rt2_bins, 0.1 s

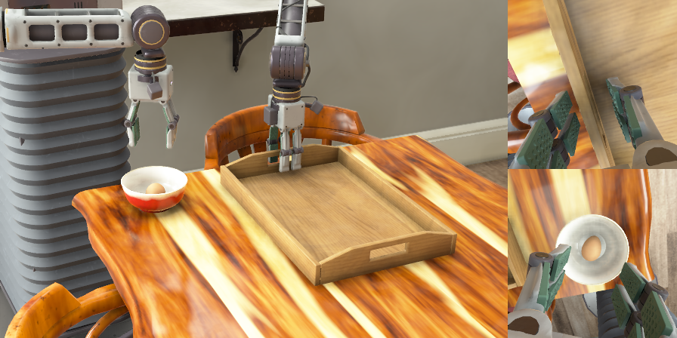R 534 65 927, 0 0 -100, -56 -83 0, 63. L 523 394 804, 1 0 -100, 100 -8 2, 46. Camera 2035 -552 1610, -79 45 -42, 49 87 2

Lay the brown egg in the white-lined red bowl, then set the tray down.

0 128 128 128 128 128 128 112 128 128 143 128 128 128 123
